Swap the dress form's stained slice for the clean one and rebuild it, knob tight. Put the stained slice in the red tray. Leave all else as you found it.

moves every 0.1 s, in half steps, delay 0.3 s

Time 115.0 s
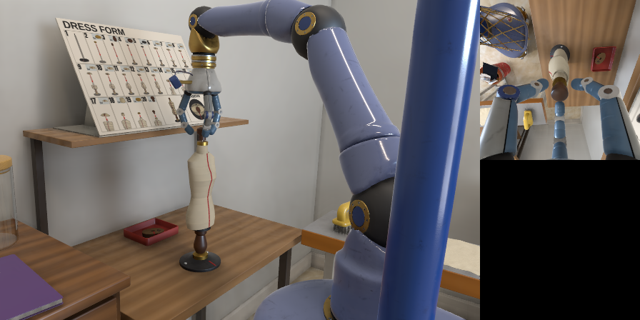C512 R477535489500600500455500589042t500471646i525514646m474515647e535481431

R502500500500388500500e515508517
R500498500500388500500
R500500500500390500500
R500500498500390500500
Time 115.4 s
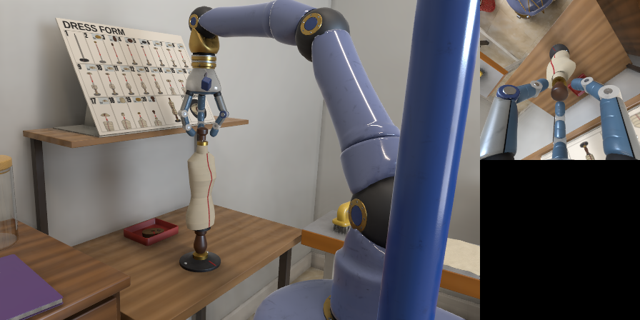C512 R477535488500600500403500523042t500471646i525514646m474515647e537482433

R500500500500386500500
R500500502502388500500e511514516
R500500500502388500500
R502500500500388500500
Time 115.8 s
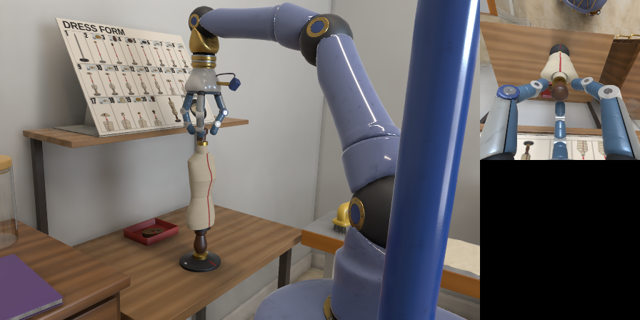C512 R477535488500600500419500441042t500471646i525514646m474515647e539484437

R500498500500388500500
R500500500500390500500
R500500500500396502500
R500500500500438502500
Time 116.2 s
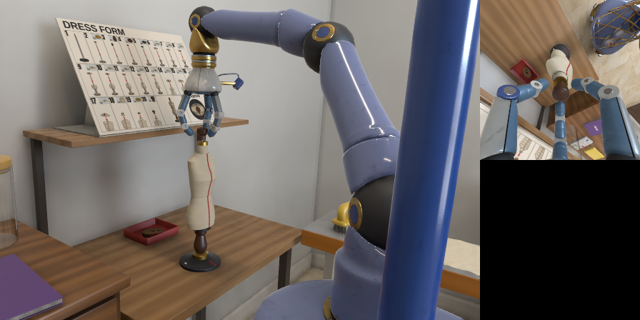C512 R477535489500600500493500400042t500471646i525514646m474515647e542487440

R502500500500478500500
hold
hold
R500498500500504500500t500502500i498499500m503498499
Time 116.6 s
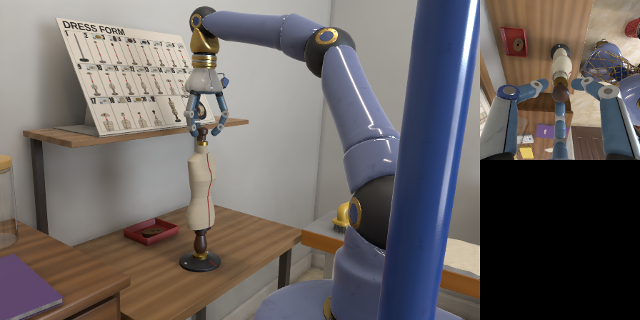C512 R477535489499600500551500414042t500471646i525514646m474515647e543489443

R500498498500506500500t500508500i494496500m508495499
R500500498500508500500t500507500i495497500m505497500
R500500500500508500500t500509497i489494496m512493496
R500500500500506500500t500501500i499500500m501500500
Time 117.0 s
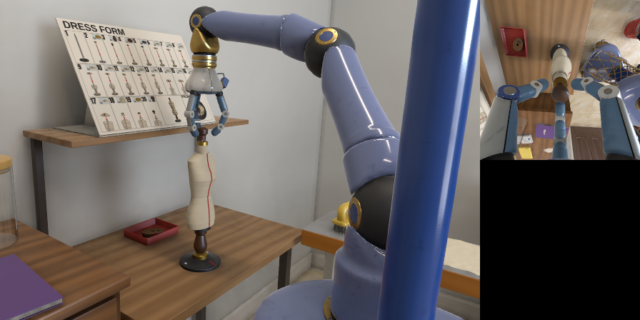C512 R477535489500600500550500413040t500472646i524514646m476514646e543489443

R500500500500506500500t500503501i497499501m500500501
R500498500500508500500t500504499i494497498m507496497
R500498500500510500500t500517491i478487487m523486486
R500500500500518500500t500521487i473484481m529483480e502500502
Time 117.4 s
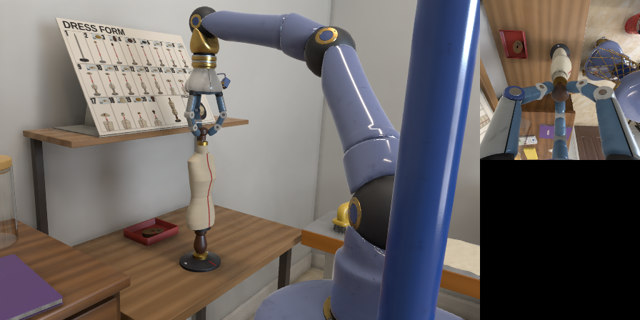C512 R477536488500600500545500411026t500479645i518510645m482511646e543489442

R500498500500534500500t500518490i476487484m525485484
R500498500500554500500t500517491i477488485m523486485
R500498500500574500500t500518490i475488483m524484483
R500498500500590500500
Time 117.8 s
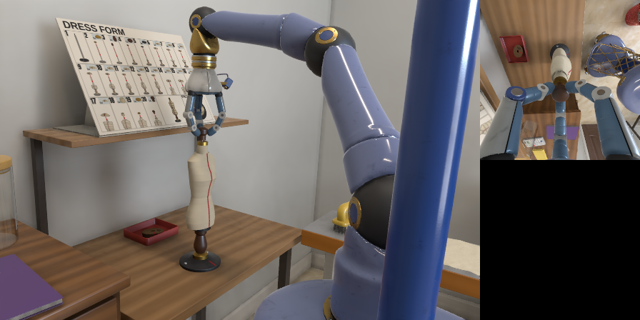C512 R477536488500600500534500406021t500482645i517508645m484510645e543489442

R500498500500600500500t500520488i471486480m527482480
R500498500500602500500t500523486i468484477m530480476e491494490
R500498500498606500500t500525485i467484475m531479475
R498498500498604500500
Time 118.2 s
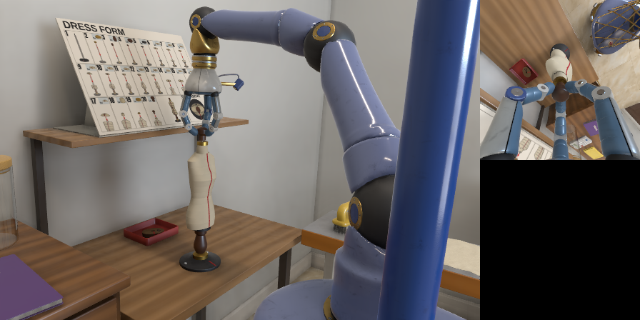C512 R477536488499600500474500403021t500482645i517508645m484510645e542486440

R498498500500606498500
R498498500500606498500
R498498500500604500500
R498498500500606500500
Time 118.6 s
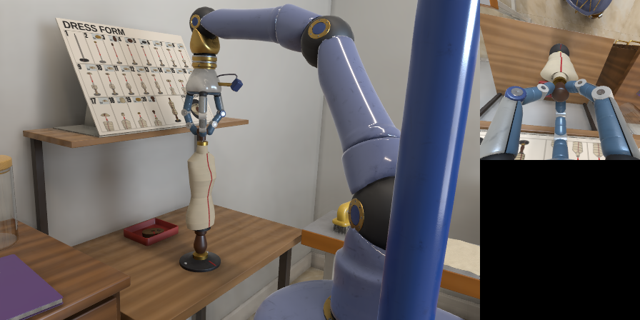C512 R477536488499600500417499444020t500482645i517508645m485510645e540485437

R498498502498606500500
R498498502498606500500e493496495
R498498500500604500500
R498498500500606500500t500524485i467486475m530480475
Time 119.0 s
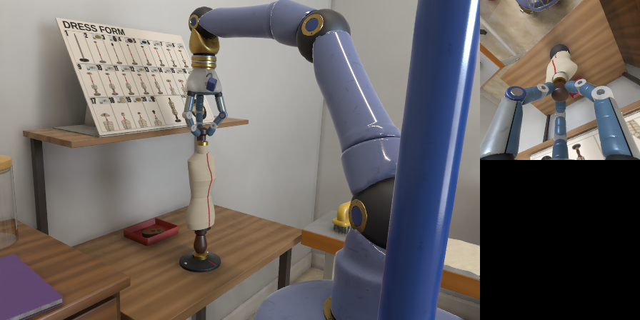C512 R477536488500600500405500532020t500482645i517508645m485510645e537483434

R498498502500606500500
R498498502500604500500
R498498500500604500500
R498498500500606500500t500526484i467486475m531479474
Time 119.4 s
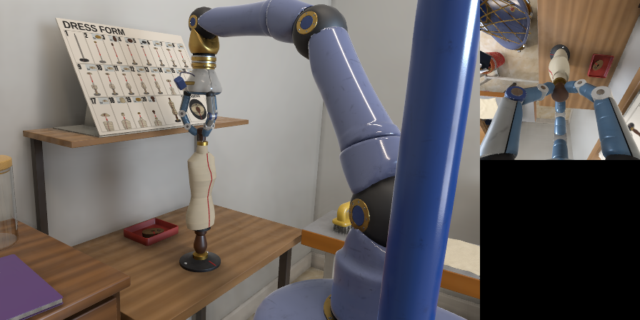C512 R477536488500600500458500591020t500482645i516508645m484509645e535481432

R498498500500606500500
R498498500500604500500i466485474m532479473e495500495
R498498500500606500500
R498498500500606500500
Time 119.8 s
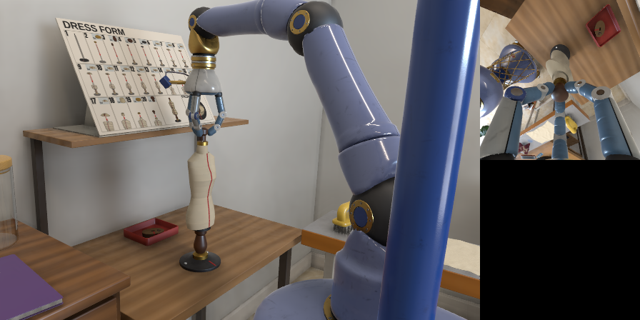C512 R477536489500600500538500593020t500482645i516508644m484509645e532480429

R498498500500596500500
R498498500500558502500
R498498500500520502500
hold
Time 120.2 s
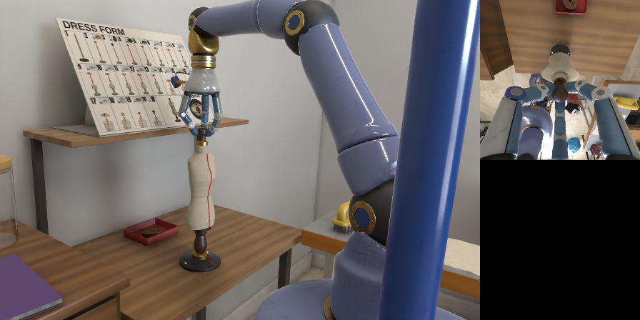C512 R477536489500600500589500545020t500482644i516508645m484509645e531480428

R498498500500500500500
hold
hold
R498498500500494500500t500520489i473488482m525483481
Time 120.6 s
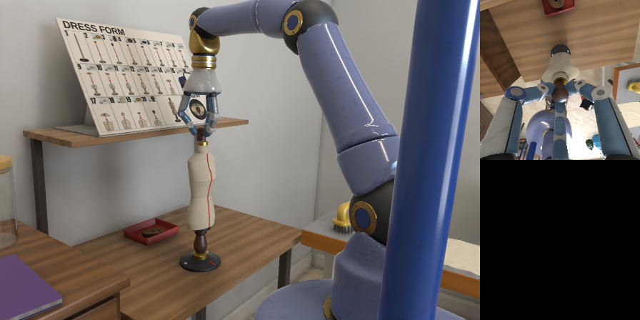C512 R477536489500600500598501520020t500482644i516508645m484509645e530480427

R498498500500490500500t500507497i490495495m510493495
R498498500500486500500t500499500i501500500m500500501
R498498500500476500500t500499500i501500500m500501500
R500500500500456500500t500498500i501500500m500501500
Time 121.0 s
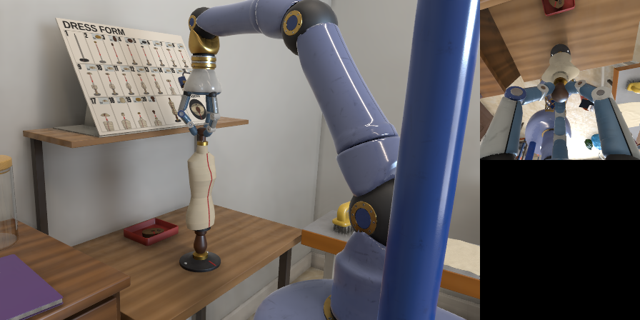C512 R477536489500600500598500522021t500482644i516509645m483509645e530480427

R500502500500436502500t500498500i501500500m500501499
R500502500500414502500t500493500i505502500m496503499
R500500500502398500500t500493501i508504501m494504500
R500500500502388500500t500494501m494504500
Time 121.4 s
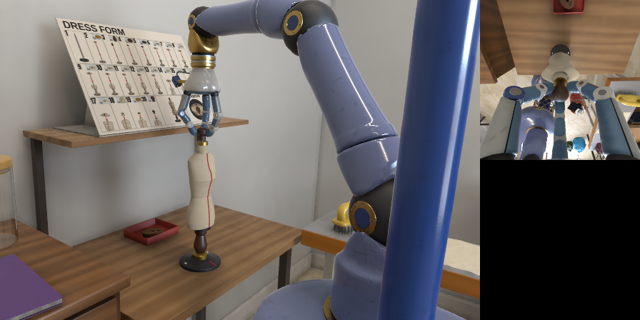C512 R477535489500600500589500546026t500480645i518510645m481511646e530480427

R502498500500388500500t500496501i504503501m496502501
R502500500500390500500e515508517
R502500500500390500500t500498501
R502498500500388500500
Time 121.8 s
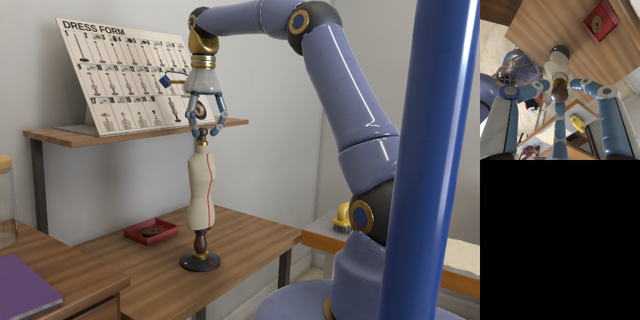C512 R477536488500600500529500596040t500473646i525514646m475514646e532480429

R500498500500386500500
R500500500500388500500
R500500500500388502500
R500500500500388500500
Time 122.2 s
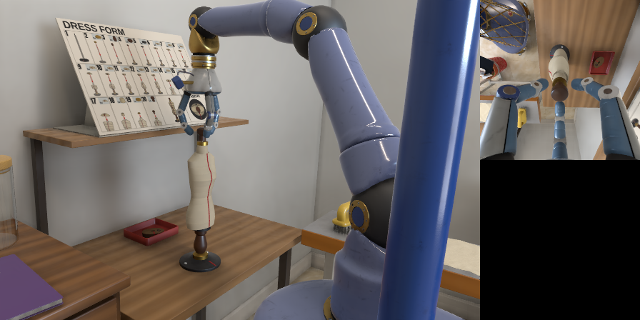C512 R477535488500600500446500584043t500470647i525515646m474515646e535482432

R500500500502388500500
R500500500500390500500e515508517
R500498500500388500500
R500500502500388500500
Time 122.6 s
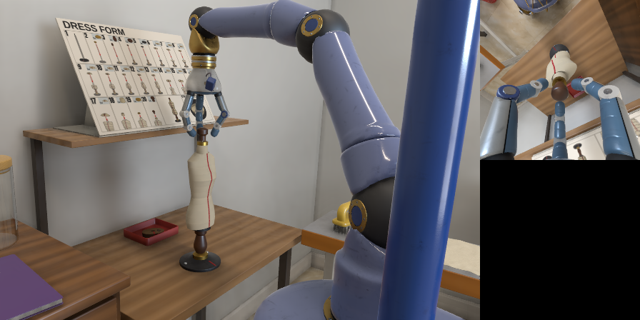C512 R477536489500600500401500513043t500470647i525515646m474515646e537483434

R500500500500388500500
R500500498500388500500
R502500500502388502500
R500500500502388502500e513514516
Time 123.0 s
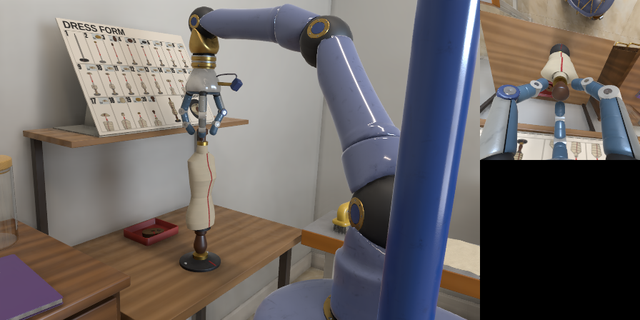C512 R477536489500600500426500433043t500470647i525515646m474515646e540485438

R500498500500388500500
R500500500500388500500
R502500500502396500500
R502500500502438500500
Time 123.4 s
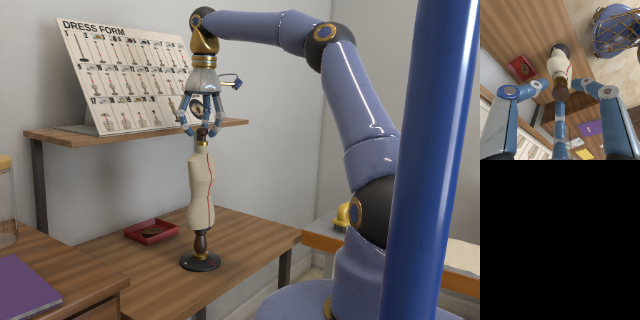C512 R477536488499600500503500400043t500470647i525515646m474515646e542487441

R500500500500480500500
hold
hold
R500500500500504500500t500503500i498499500m502499500
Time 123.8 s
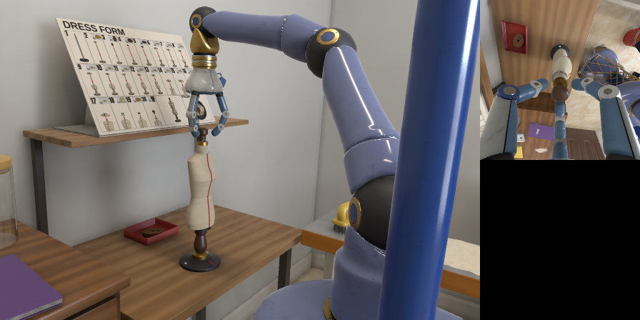C512 R477536489500600500559500420043t500470647i525515646m474515646e544489443

R500500500500506500500t500509500i493496500m507496500
R500498500500506500500t500507500i495497500m505497500
R500498498500506500500t500510496i488493495m512493495
R500500498500508500500t500502500i499499500m501499500
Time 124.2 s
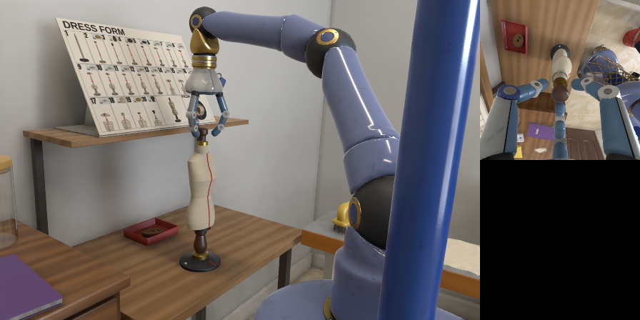C512 R477536489500600500558500419041t500472647i524514646m475514646e543489443

R500500500500508500500t500503501i497498501m503499501
R500498500500506500500t500506498i492495497m509495497
R500500500500508500500t500520489i476486484m525486484
R500500500500520500500t500520488i475486482m526485482
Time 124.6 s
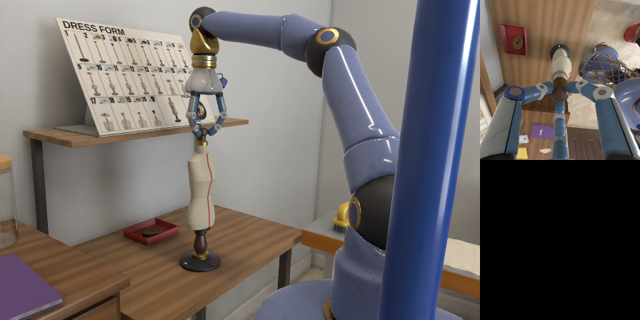C512 R477536488500600500554500416024t500480645i517510645m482510645e543489443

R500498500500534500500t500516491i479488486m522487486
R500498500500554500500t500515492i479490487m520487487
R500498500500574500500e497494495
R500498500500590500500t500516491i477489486m522486486
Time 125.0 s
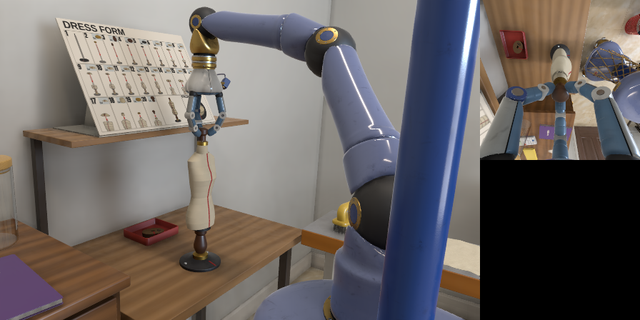C512 R477536489500600500543500410021t500482645i516508645m484511645e543489442

R498498500500600500500t500519489i474487482m525484482
R498498500498606500500t500521487i471485479m527482479
R498498500498606500500t500523486i469485477m529481477
R498498500500606500500
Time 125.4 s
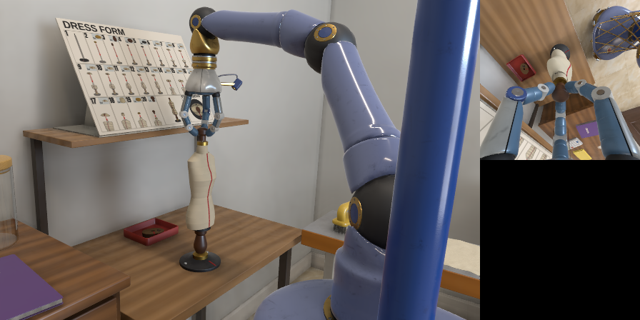C512 R477536489500600500484500401021t500482645i516508645m484511645e543487441

R498498500500606500500i468485476m529480477
R498498502500606500500t500524486e491494490
R498498502500604500500
R498498502500606500500
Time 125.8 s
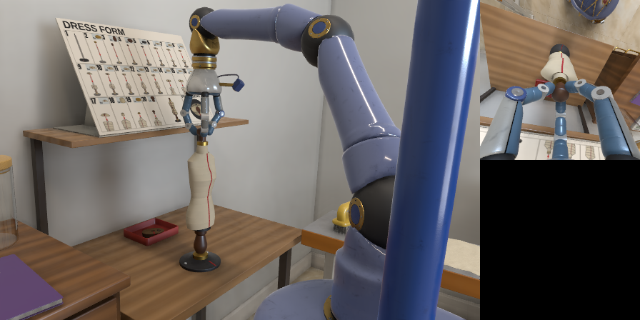C512 R477536488500600500417500444020t500483645i517508645m484511645e540485437

R498498502500606500500
R498498502500604500500
R498498502500604500500
R498498502500606500500
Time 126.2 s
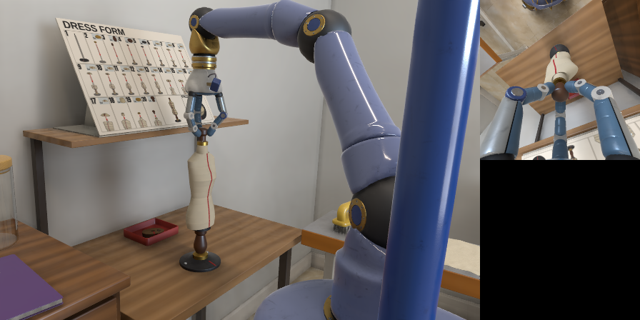C512 R477536488500600500401500512020t500482645i517508645m484510645e538483434

R498498502500606500500i468487476m528480477
R498498502500606500500e493500495
R498498502500608500500
R500498502500606500500
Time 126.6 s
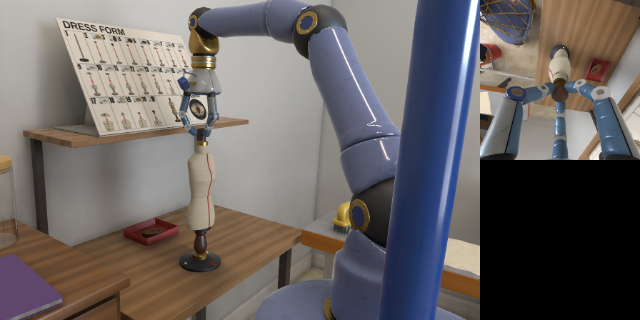C512 R477536488500600500448500586020t500482645i516508645m484510645e535481432

R500498502500604500500t500524485i468486476m530480476
R500498502500604500500
R500498500500604500500
R500498500500606500500
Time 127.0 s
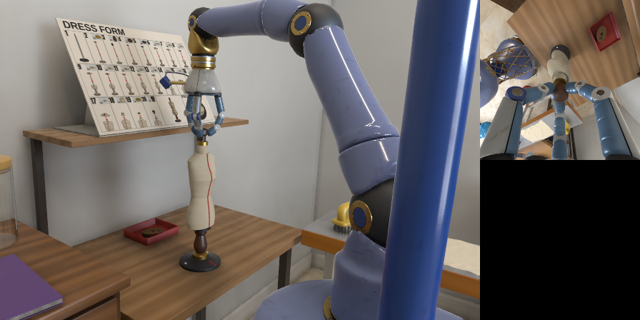C512 R477536488500600500528500596020t500482645i515509644m483509645e533481430

R500498500500600500500i469485476m531480475
R500498500500558500500
R500498498500518500500
hold
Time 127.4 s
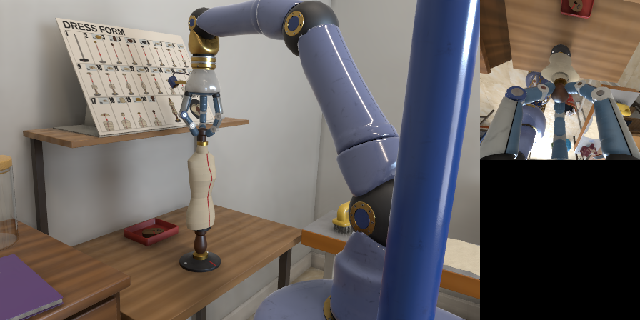C512 R477536489500600500589500546020t500482645i515509644m483509645e530480428

hold
R500498498500496500500t500519489i475488483m525484482
R500498498500492500500t500507497i491495496m509494496
R500498498500486500500t500499500i501500500m500500501
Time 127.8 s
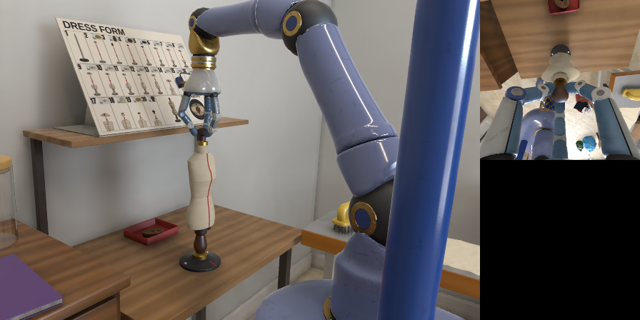C512 R477536489500600500595500530020t500482645i515509644m483509645e530480427

R500498498500478500500t500499500m499500500
R500500500500458500500t500498500i501501500m499501500
R500500500502438500500i501500499m499501499
R500500500502414500500t500494500i505502500m496504500e514500511
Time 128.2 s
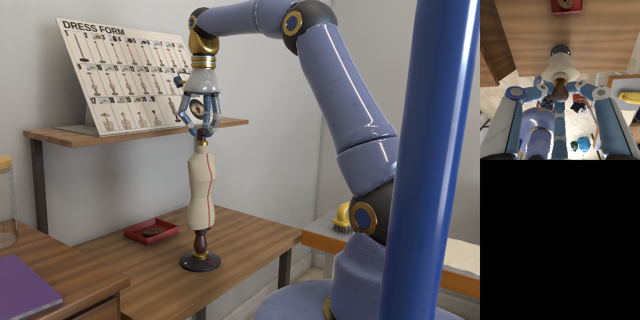C512 R477536489500600500593500536023t500481645i516509645m482510646e530480427

R500500500500396500500t500492501i508504501m494505501
R500500502500390502500
R500500500500388502500t500496501m497502501
R502498498500388500500i502501501
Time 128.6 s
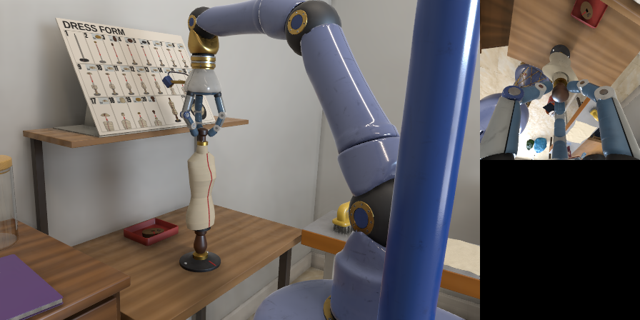C512 R477536488500600500559500581031t500477645i520511645m479512645e532480428

R500498500500388500500
R500500500500388500500t500499500
R502500500502390500500
R500500500500390500500e513508516
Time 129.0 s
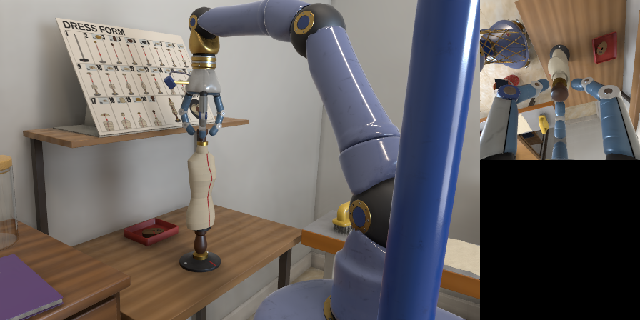C512 R477536489500600500488500599041t500472646i525514646m475515647e534481430

R500500500500388500500
R500500502500388500500
R500498500500388500500
R500500500500388500500
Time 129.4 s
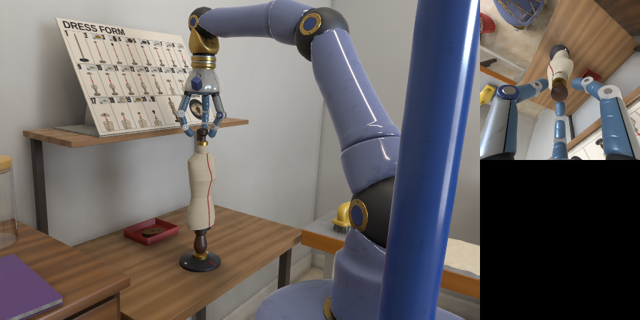C512 R477536488500600500411500546043t500471646i526515647m475515647e537482433

R502500500502390500500
R500500500502390500500e513510516
R500500500500388500500
R502500500500388500500
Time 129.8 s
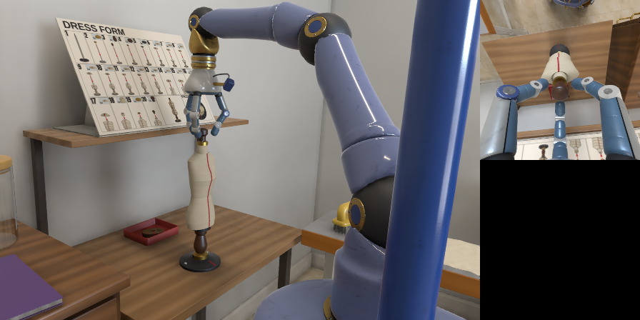C512 R477536489500600500408500462043t500471646i526515647m475515647e539484436

R500498500500388500500
R500498500500390500500
R500502500500390500500
R502500498500390502500e513516516
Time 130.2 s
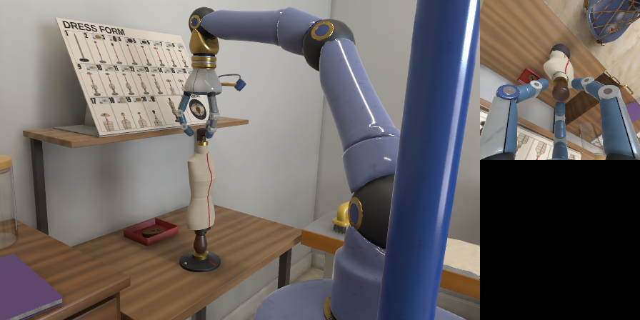C512 R477536489500600500469500405043t500471646i526515647m475515647e541486439

R502500500500396502500
R502500502502436500500
hold
R500498498500498500500
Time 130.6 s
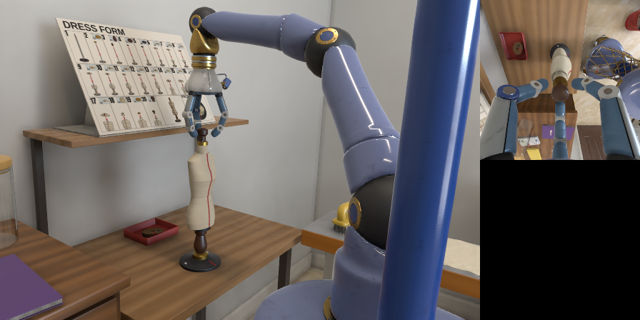C512 R477536488500600500551500414043t500471646i526515647m475515647e543489443

hold
Rt500502500i497499500m502498500
R500500500500504500500t500507500i493496500m507496500
R500500500500506500500i495497500m505497500
R500500500500506500500t500509497i488493495m512493495
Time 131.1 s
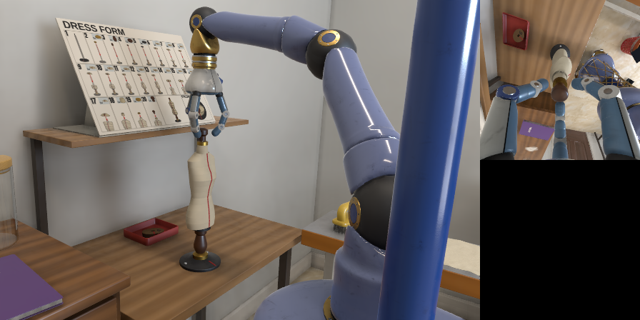C512 R477536489500600500566500425043t500471646i526515647m475515647e544490444

R500500500500506500500t500501500i498499500m502499500
R500500500500508500500t500503501i497498501m499500501
R500498500500508500500t500503499i494497498m507496497
R500498500500506500500t500518491i477487485m524486485
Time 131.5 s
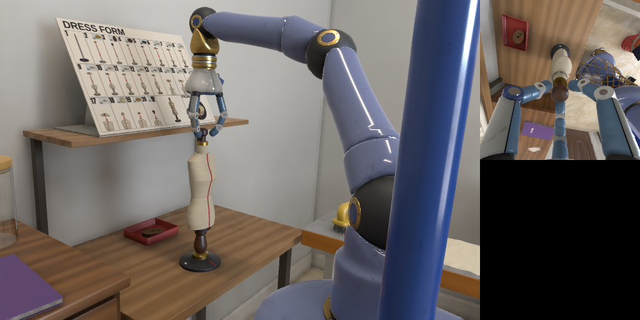C512 R477536489500600500564500423028t500478646i519511646m481511646e544490444

R500500500500508500500t500521488i473485480m529483480
R500498500500520500500t500518490i476486483m525485483
R500498500500534500500t500517491
R500498500500554500500
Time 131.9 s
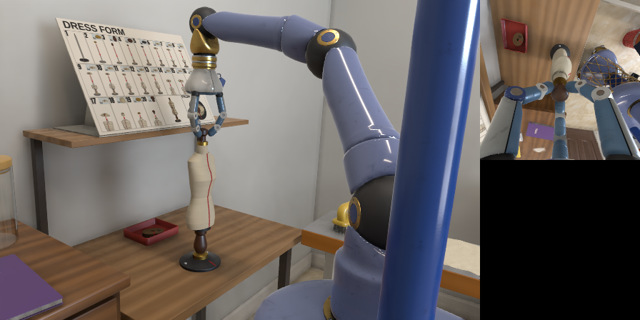C512 R477536488500600500560500420024t500480646i517509646m482510646e544490443

R500498500500574500500t500520489i472485480m528483480
R498498500500592500500t500519489i473486481m527484481
R498498502500606500500t500522487i470485477m529482477e491492490
R498498502498610500500t500525485i467483474m532480474
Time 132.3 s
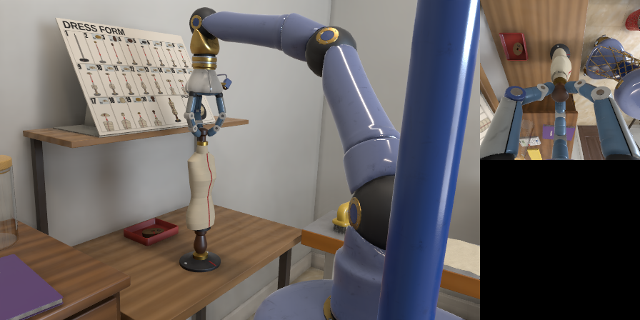C512 R477536488500600500542500409021t500482644i516508645m484510645e543488442

R498498500498612500500t500526484i465482471m533478472
R498498500500612498500m533478471
R498498502500610500500i464483471
R500498502500610500500
